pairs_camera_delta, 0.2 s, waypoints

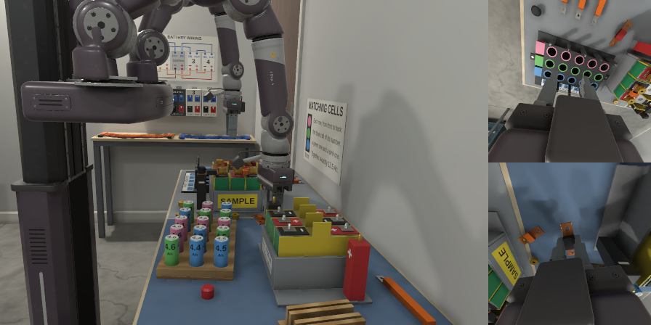R 68 127 843, -3 98 21, 34 21 -92, 20. L -47 -107 1279, -3 98 21, 21 22 -95, 46. Base. Camera 349, 3 -98 -21

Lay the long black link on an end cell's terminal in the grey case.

R: position x=+2 y=-44 z=-10 rotation rx=+0.0 ry=-0.5 rz=-0.1 grip=-20 | L: position x=+0 y=+0 z=+0 rotation rx=+0.1 ry=+0.0 rz=+0.0 | base forward=+0 left=+0 turn_left=+0.0
